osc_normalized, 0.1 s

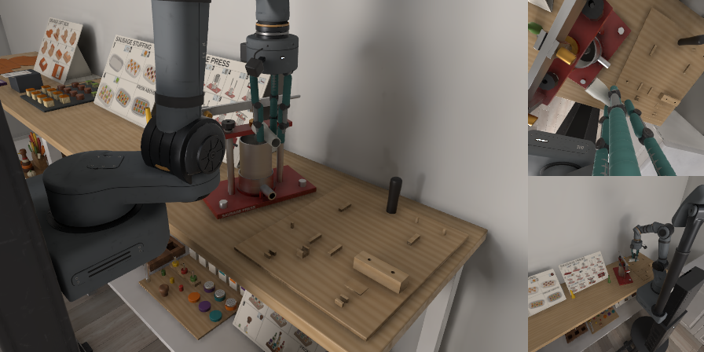R 431 -51 217, 0 0 -100, 91 -42 0, 35. Base. Camera -152 -612 546, 62 62 -47, 71 -71 0

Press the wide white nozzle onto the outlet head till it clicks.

[0.016, -0.064, -0.149, 0.012, 0.003, 0.021, 1.00, 0.000, 0.000, 0.000]
